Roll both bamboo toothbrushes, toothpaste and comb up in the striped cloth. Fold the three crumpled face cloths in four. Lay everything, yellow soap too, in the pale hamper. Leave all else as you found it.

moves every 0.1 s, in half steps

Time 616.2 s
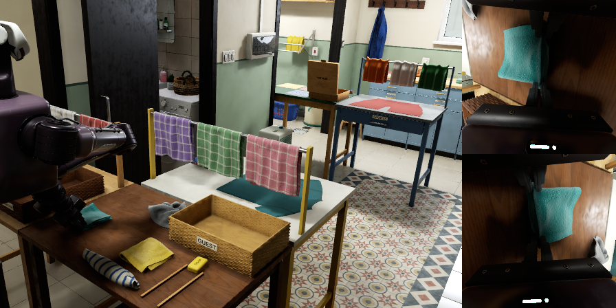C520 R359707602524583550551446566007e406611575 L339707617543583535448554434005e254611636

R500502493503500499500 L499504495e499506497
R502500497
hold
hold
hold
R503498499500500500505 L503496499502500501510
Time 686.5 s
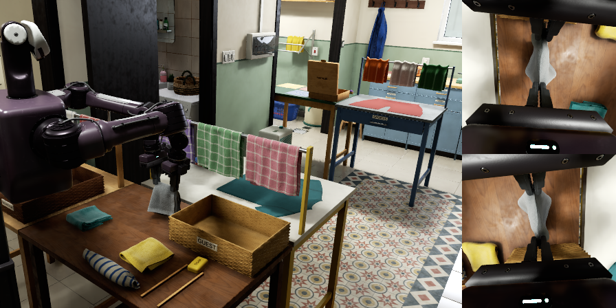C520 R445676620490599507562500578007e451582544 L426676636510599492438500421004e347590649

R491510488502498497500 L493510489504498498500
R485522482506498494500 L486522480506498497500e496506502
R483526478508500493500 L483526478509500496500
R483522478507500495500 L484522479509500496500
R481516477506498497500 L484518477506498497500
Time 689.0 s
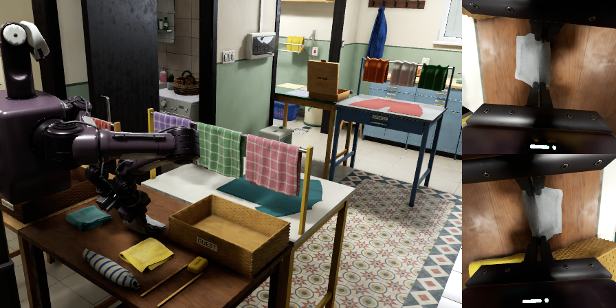C520 R419696588518589543555455570007e463595522 L400697603537588528445546430004e347604647

R480524479513500489500 L481522477512498491500
R482524480512500491500 L482524480512498491500
R483526478512500491500 L483526478513500489500
R481528477513498489500e490504529 L483528478513500489500
R483526478512500491500e482496547 L484526477513500489500
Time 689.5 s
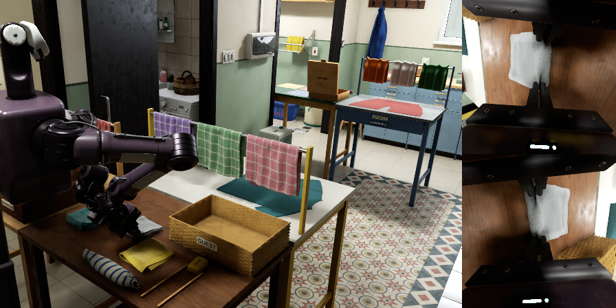C520 R415704582526581553550442564007e461600524 L396704597545581538450558436004e354616640

R485518482509500492500e482496547 L486520476509500492500e461590480
R482516487508498493500e489516519 L487514483508500493500e417600491
R484514488507500495500e503544474 L482512492509500496500e432570490
R495506488505502496500e507538465 L486506492506500497500e471530495
Re504514486 Le498504499
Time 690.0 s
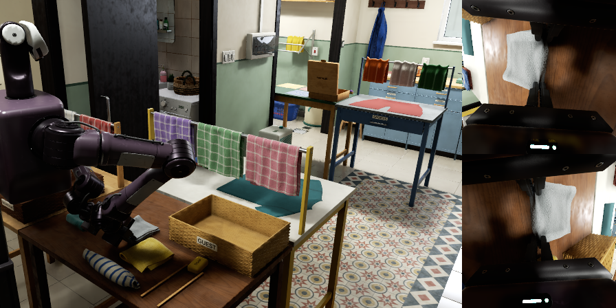C520 R412707578530576557547436560007e459606526 L393707593549576543453564440004e340635635

Le505498503
hold
hold
hold
R500498500 L500498500501500498510
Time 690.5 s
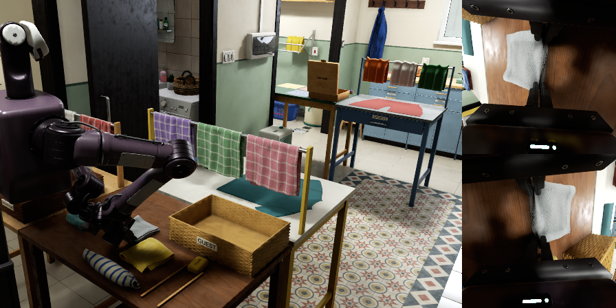C520 R412707579530576558547436560007e459606526 L393707594549576543453564440004e340635635

R501496503500500500510 L502496504500500500514e505490507
R502496504 L502494504e498494508
R501496503500500500519 L501494503500498500522e495496509
R501494503 L501494503e499492506
R501494503 L501494503e502490508
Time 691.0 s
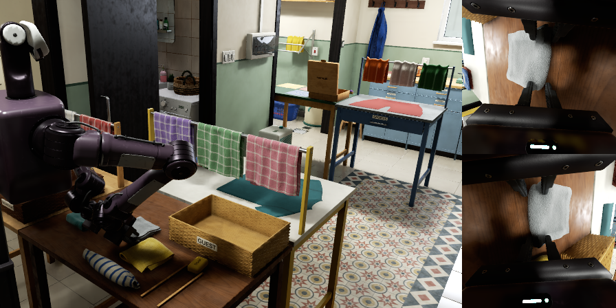C520 R413706580530576558547436561026e460606524 L394706595548576543453564439026e339634636

Le503492506
hold
hold
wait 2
R499500502
hold
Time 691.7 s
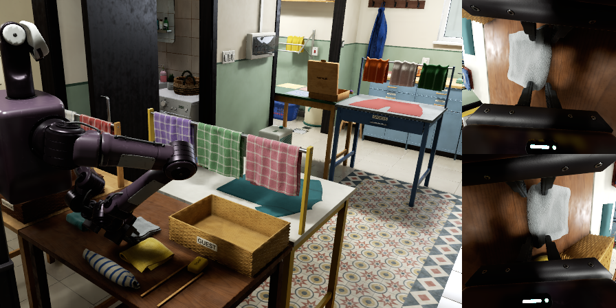C520 R413706580530576558547436561026e460606523 L394706595548576543453564439026e339634637

hold
R498498499
hold
R498496496 L498496496
R494488490 L492486491500502500500
R492478482 L484476484e440536493
R490472478 L480472483e429536491
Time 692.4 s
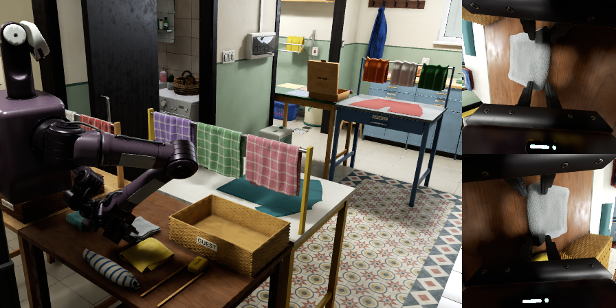C520 R413704578530576557547436560026e461605523 L393704593548576543452564440026e331639635

R483472481500500500505e506496482 L482472487500500500505e441524494
R477482496497500505500 L488478497496500502500e459506504
R488488509491500508500 L493486508492500507500e466494510
R493490517490500510500e493580385 L496490511488500509500e461496507
R497490512489500507507e477578412 L494488510488500509510e453504501
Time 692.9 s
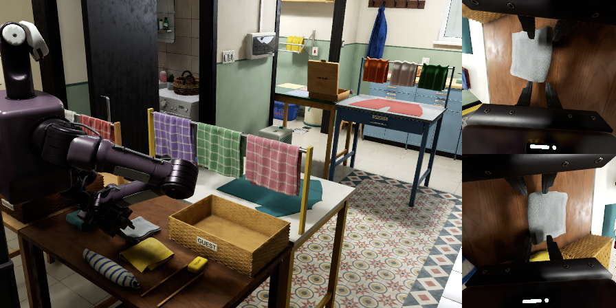C520 R409699578526581553551442564031e462615504 L390699594545581538449558436031e317642635

R495488516489498507500e467578441 L494488510489500507500e445516484
R495488516489500507500 L493488512489500507500e437528466
R496488514489500507500 L497486510487502506500
R496488514488500509500 L499482509487502506500
R495488516488500509505e471540538 L502482513489502507505e442574357
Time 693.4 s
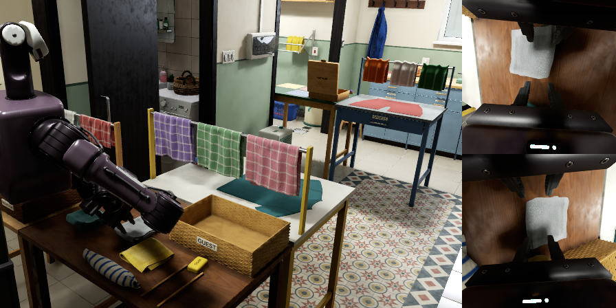C520 R407696582518588544555454570035e451636497 L389695597539588527445546430036e300652622

R494488515488500509500e494506561 L499484513491500508500e461570317
R494488515488500509500e513476573 L491488520491498508500e491552296
R492488514487500511500e519460571 L489490523490498510500e525528295
R495488513488500509500e517460558 L484494519491498511500e542504328
Re509476533 L487498506496498507500e532496410
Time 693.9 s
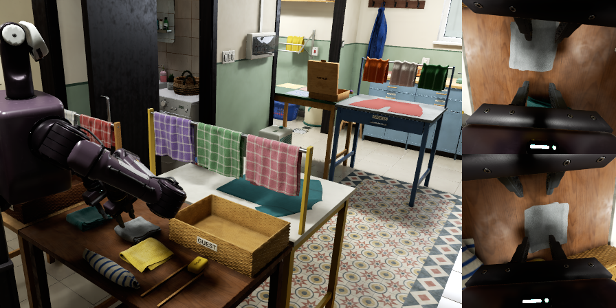C520 R406693586510593534558467574040e453630513 L387693601531593517441533426041e300663569

R498498499497500501500 L495498501499498502500e513498478
Le503500502
hold
hold
L501498498
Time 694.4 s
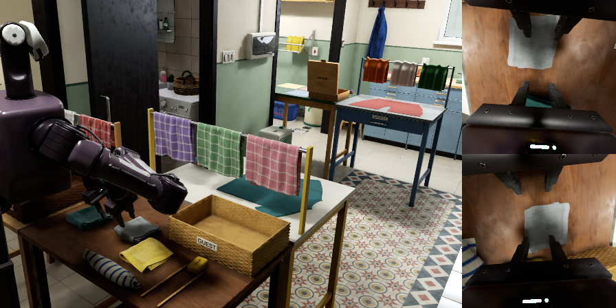C520 R406693587509594532559469575040e453630514 L386693602529594516441531425041e301662567

hold
hold
L500498500
hold
hold
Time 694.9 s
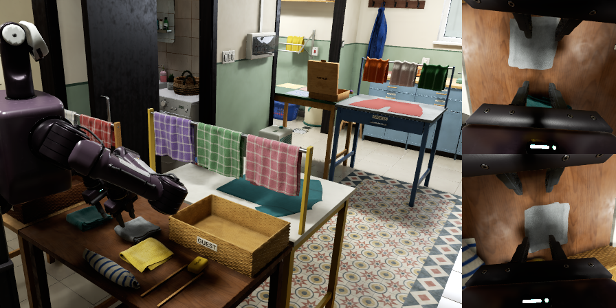C520 R406693587509594532559469575040e453630514 L386693602529594517441531425041e301662566

hold
R498494499 L498494499e502496501
R498482499e502480501 L498482499e502484501
R498468499e502466501 L498468499e501470503
R498456499e501458503 L498456499e507460492
R498446499e501456505 L498448499e514456476
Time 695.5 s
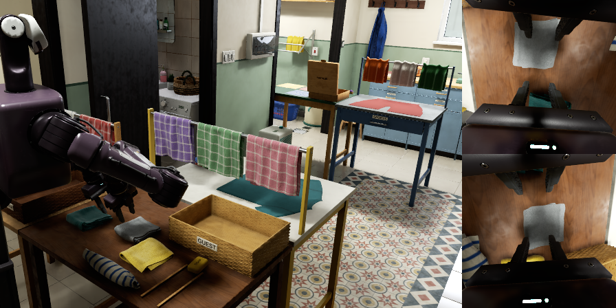C520 R406686587509594532559469575040e453623515 L386686602529594517441531425041e302656565

R498450499e500458504 L499452497e510458483
R498460499e500460500 L499460497e503462499
R498464499e500462500 L498462499e501462505
R500460500e500460500 L497460501e504460500
R498458499e500460500 L498458499e503460499
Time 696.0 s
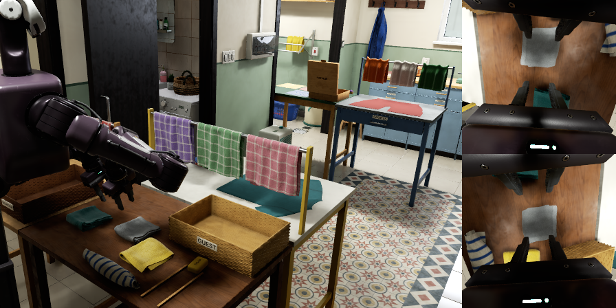C520 R406674587509594532559469575040e453612515 L386674602529594517441531425041e303645563

R498460499e500460500 L498460499e501462503
R498460499e500462500 L498462499e502462504
R498462499e499462497 L498464499e499462509
R498474499e499464495 L498474499e490466529
R498488499e499480495 L498488499e492482525
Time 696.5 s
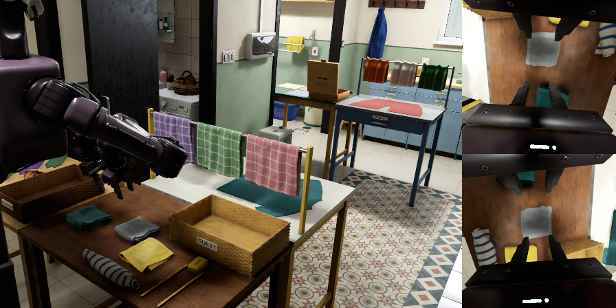C520 R406664587509594532558469575040e453601515 L386664602529594517441531425041e302634566

hold
hold
hold
hold
R486520504497500501503e497498512 L487520502499500502503e477502531
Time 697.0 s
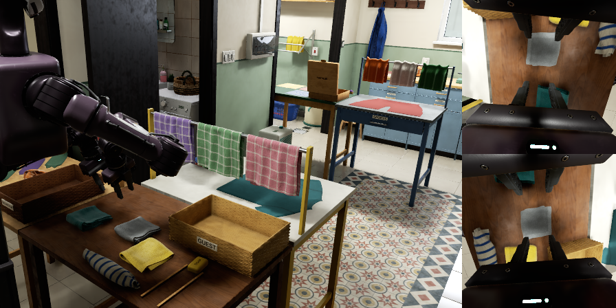C520 R406664587509594532559469575040e453601515 L386664602529594517441531425041e301634567

R476540509496500502505e496498523 L476542509495500504505e455500566
R473546514495500504500e490506522 L472548516494500503500e446492582
R472546516495500504507e484514519 L473548514494500503507e445484586
R471548513495500504500 L472548512495500504500e450478586
R473548510495500504503 L473548510495500504500
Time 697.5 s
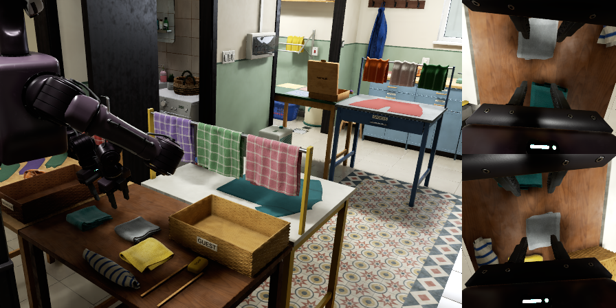C520 R399677590506596527560475576047e450603520 L380677606525596512440525424048e286631589

R474546508495500504500 L474548508495500504500
R476542509495500504500 L476544509495500504500
R485524505 L485526505
R495506501 L496506500498500499503
hold
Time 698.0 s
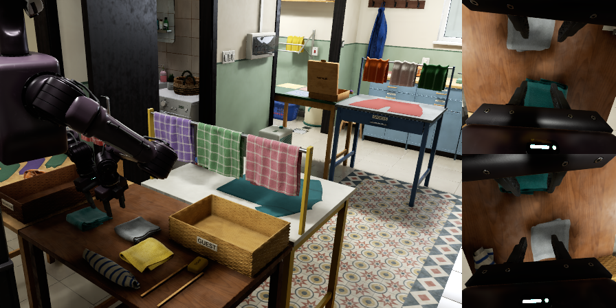C520 R394686593504597524560479577050e445607524 L375686608522597509440521423048e280626600

L500498496
hold
hold
hold
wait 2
R502498497
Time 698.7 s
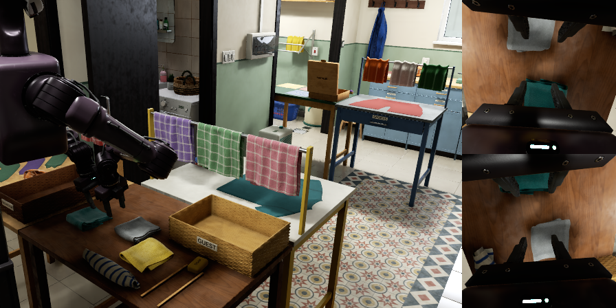C520 R394686593504597524560479577050e445607524 L375686608523597509440521423051e280625600

hold
hold
hold
Le506498517
Le510490547
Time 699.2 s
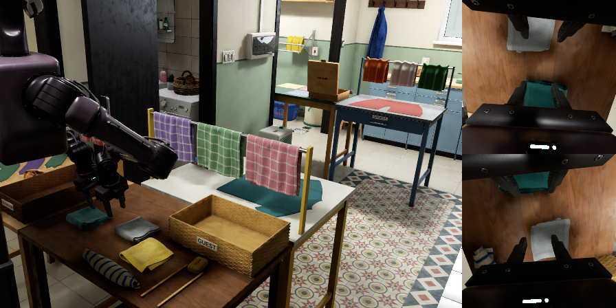C520 R395686593504597524560479577050e446607523 L375686608523597509440521423051e280625601

Le513480565
Le514474571
Le517472570
Le519470567
Le524468562
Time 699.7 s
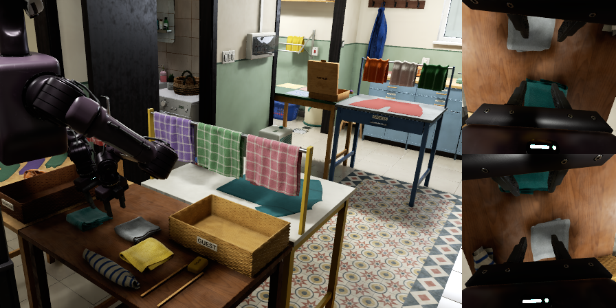C520 R395686593504597524560479577050e446607523 L375686608523597509440521423051e283618620

Le526466559
Le526466555
Le527466548
Le529466545
Le530464543
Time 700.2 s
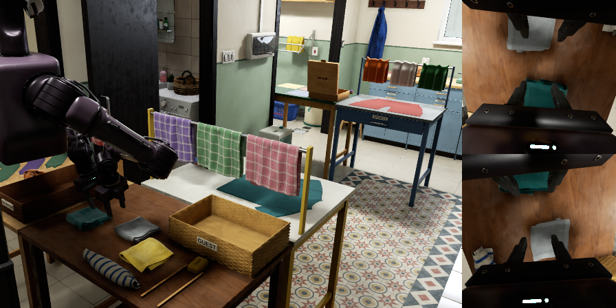C520 R395686593504597524560479577050e446607523 L375686608523597509440521423051e290608635

Le532464540
Le533466535
Le534466534
Le536464530
Le537464528
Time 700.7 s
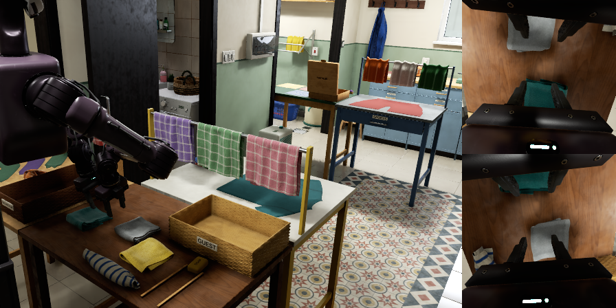C520 R395686593504597524560479577050e446607523 L375686608523597509440521423051e298598645

Le538464527
Le540464523
Le542460522
Le535470516
hold
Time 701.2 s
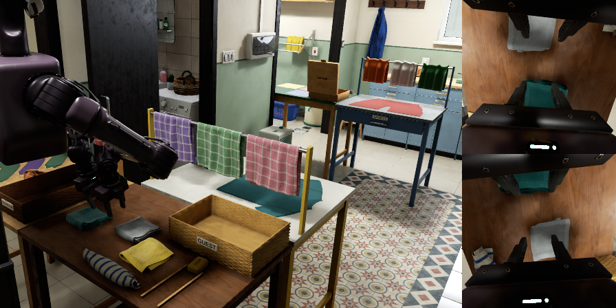C520 R395686593504597524560479577050e446607523 L375686608523597509440521423051e308588651

hold
R499498497
hold
R498500499 L497500498
R478504506498500503500 L479504504499500502500
R453510514495500504500 L455510513495500504500
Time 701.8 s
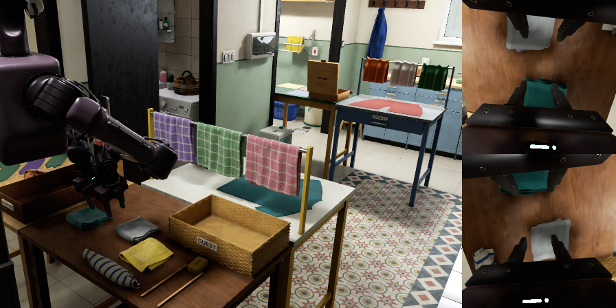C520 R393686593503597523560480577050e444608525 L373686608522597508440520423051e306588651

R440512520493500505500 L440512520494500506500
R437512521493500505500 L436514523494500506500
R438512519494500506500 L439514522493500505500
R441514519494500506503 L441514519493500505503
R442514520494500506500 L443512518495500504500
